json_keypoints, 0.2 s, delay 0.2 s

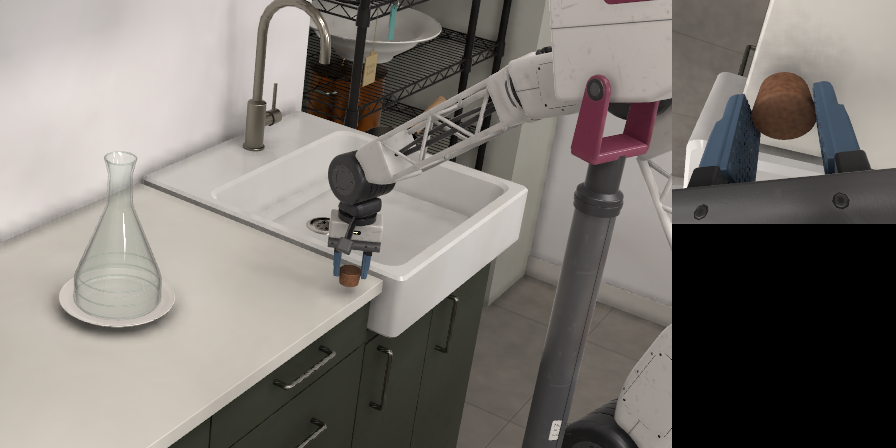R 550 307 953, 0 0 -100, 24 97 0, 39. Camera -1200 816 1933, 87 -23 -44, -21 -97 10
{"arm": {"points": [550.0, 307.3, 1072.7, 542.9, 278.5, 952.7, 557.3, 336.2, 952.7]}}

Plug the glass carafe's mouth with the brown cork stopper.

{"arm": {"points": [549.8, 317.7, 1102.1, 543.9, 293.7, 982.1, 555.9, 341.8, 982.1]}}
